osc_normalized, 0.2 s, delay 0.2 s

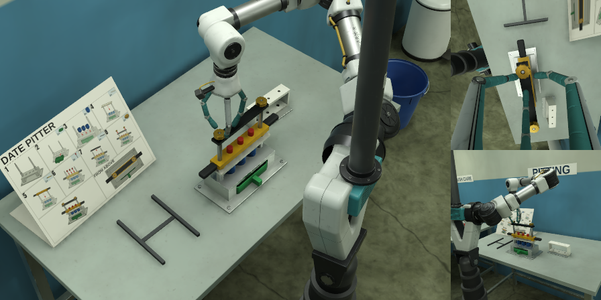R 418 -148 249, 0 0 -100, 62 -78 0, 41, tips 0 -24 199, 25 14 199, -25 14 200. Base. Camera -213 915 1503, 35 -58 -74, -86 -51 0

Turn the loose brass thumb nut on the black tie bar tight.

[0.089, 0.001, -0.001, -0.001, 0.000, 0.109, 0.48, 0.000, 0.000, 0.000, 0.000, 0.000, 0.000, 0.000, 0.000, 0.000, 0.000, 0.004, 0.001]
